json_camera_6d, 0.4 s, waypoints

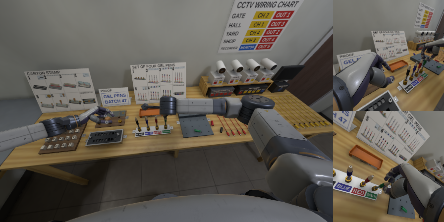R -5 31 664, 0 66 75, 3 -75 66, 17, tips 15 31 124, 24 63 125, 6 63 125, -10 41 65, -22 40 58. L -305 39 608, 72 36 59, -13 91 -40, 10, tips 15 -29 124, 15 -64 125, 7 -44 74, -10 -40 66, -21 -39 60. Base. Head -7 49. Camera 657, 0 -66 -75
{"right": {"position": [-0.005, 0.031, 0.664], "rotation": [-0.999, -0.026, 0.023, 0.034, -0.749, 0.661], "gripper": 0.017, "thumb": [0.015, 0.031, 0.124], "index": [0.024, 0.063, 0.125], "middle": [0.006, 0.063, 0.125], "ring": [-0.010, 0.041, 0.065], "little": [-0.022, 0.040, 0.058]}, "left": {"position": [-0.305, 0.039, 0.608], "rotation": [0.678, -0.210, -0.705, -0.132, 0.908, -0.398], "gripper": 0.010, "thumb": [0.015, -0.029, 0.124], "index": [0.015, -0.064, 0.125], "middle": [0.007, -0.044, 0.074], "ring": [-0.010, -0.040, 0.066], "little": [-0.021, -0.039, 0.060]}, "base": [0.000, 0.000, 0.000], "head": [-0.120, 0.849]}

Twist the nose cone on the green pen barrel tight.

{"right": {"position": [-0.004, 0.032, 0.664], "rotation": [-0.711, 0.527, -0.465, -0.703, -0.533, 0.470], "gripper": 0.017, "thumb": [0.015, 0.031, 0.124], "index": [0.024, 0.063, 0.125], "middle": [0.006, 0.063, 0.125], "ring": [-0.010, 0.041, 0.065], "little": [-0.021, 0.040, 0.059]}, "left": {"position": [-0.304, 0.039, 0.608], "rotation": [0.678, -0.210, -0.704, -0.132, 0.908, -0.398], "gripper": 0.010, "thumb": [0.015, -0.029, 0.124], "index": [0.015, -0.064, 0.125], "middle": [0.006, -0.044, 0.073], "ring": [-0.010, -0.040, 0.066], "little": [-0.021, -0.039, 0.060]}, "base": [0.000, 0.000, 0.000], "head": [-0.119, 0.849]}
